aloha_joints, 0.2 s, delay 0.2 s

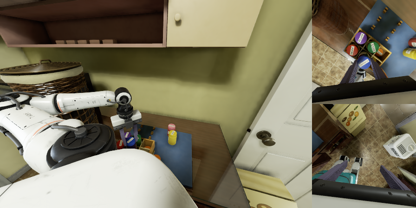R joints 151 52 -111 118 -45 99 -117, 303 -218 392, 0 0 -100, 0 -100 0, 128. L joints 87 134 -90 136 -90 87 -84, 149 491 145, 0 0 -100, 100 8 0, 48. Torso joints 360. Base. Head 65 29. Camera 108 83 581, 37 79 -48, 91 -42 0
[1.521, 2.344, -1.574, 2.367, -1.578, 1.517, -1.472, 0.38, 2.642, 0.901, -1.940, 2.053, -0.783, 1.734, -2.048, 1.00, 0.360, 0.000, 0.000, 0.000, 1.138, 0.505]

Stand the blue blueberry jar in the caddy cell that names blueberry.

[1.530, 2.329, -1.725, 2.356, -1.685, 1.419, -1.461, 0.30, 2.641, 0.903, -1.941, 2.054, -0.784, 1.734, -2.048, 1.00, 0.361, 0.000, 0.000, 0.000, 1.135, 0.505]
